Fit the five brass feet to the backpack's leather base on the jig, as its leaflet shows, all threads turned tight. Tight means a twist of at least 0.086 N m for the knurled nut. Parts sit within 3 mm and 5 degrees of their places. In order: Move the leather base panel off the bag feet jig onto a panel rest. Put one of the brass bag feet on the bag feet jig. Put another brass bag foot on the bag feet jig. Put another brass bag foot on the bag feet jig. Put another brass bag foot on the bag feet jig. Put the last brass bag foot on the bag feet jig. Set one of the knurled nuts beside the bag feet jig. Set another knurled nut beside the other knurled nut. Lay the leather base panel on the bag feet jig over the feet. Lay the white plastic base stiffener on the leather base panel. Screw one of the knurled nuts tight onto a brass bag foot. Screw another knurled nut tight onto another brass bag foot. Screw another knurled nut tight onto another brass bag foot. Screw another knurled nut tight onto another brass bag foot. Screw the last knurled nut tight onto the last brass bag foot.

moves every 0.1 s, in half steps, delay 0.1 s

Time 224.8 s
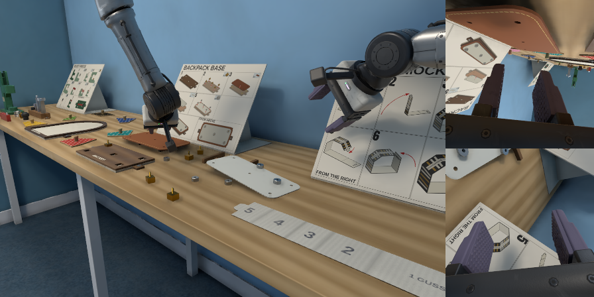C516 R554529410461564566467424555070e622485316 L454551479479555581403499475036e437449435

L606506474502530499500e523524509
L603514474502528499500e530530511
L587518477500520500500
L566518482500514500500
L536512491
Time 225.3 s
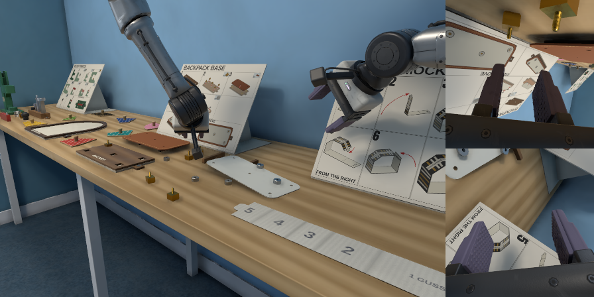C516 R554529410461564566467424555070e622485316 L481554473498555584400500498036e443455438

hold
hold
hold
L499524511500502500500
L498544523
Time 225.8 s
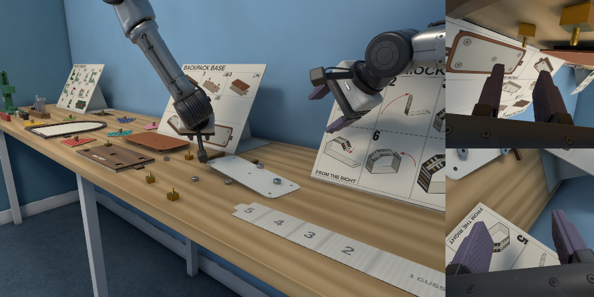C516 R554529410461564566467424555070e622485316 L483555472500555584400500500036e445457438

L501546523
L500536518
L498522510
hold
L500500500
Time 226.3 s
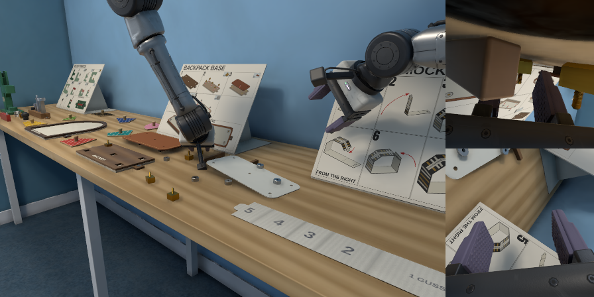C516 R554529410461564566467424555070e622485316 L483565477501555584400500501036e452464438

L500500500500500500474
hold
hold
hold
hold
hold
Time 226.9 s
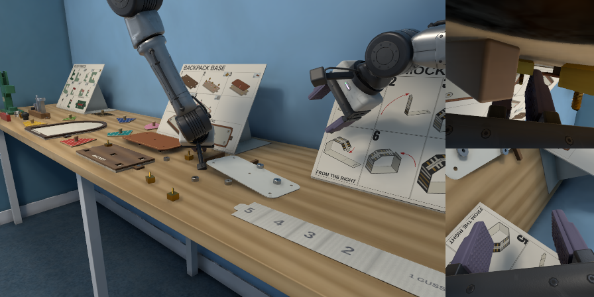C516 R554529410461564566467424555070e622485316 L483565477501555584400500501018e452464438

hold
hold
L497468500e482474510
L487438500500496500500
L451438504500486500500
L420456504500478500500
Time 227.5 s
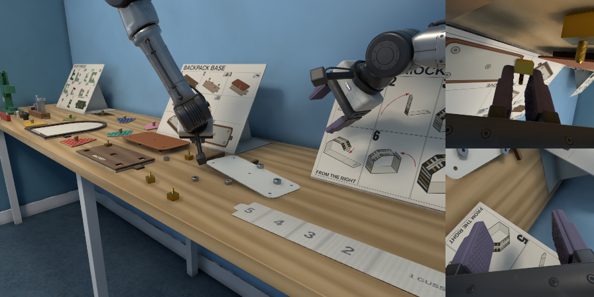C516 R554529410461564566467423555070e622484316 L481557477499555584400500499017e448459440

L400476502500472500500
L393490503500468500500
L390498503500468500500e477482488
L390498503500468500500e481482490
L390496503500468500500e481484487
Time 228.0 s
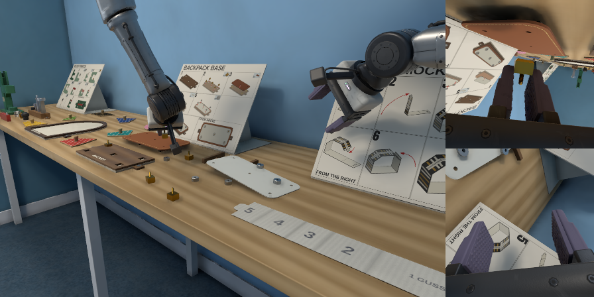C516 R554529410461564566467424555070e622485316 L453552478476555580404500472017e438450435

L391498500500468500500e484484490
L391498500500468500500
L392496502500468500500
L392500502500468500500
L392504502500470500500
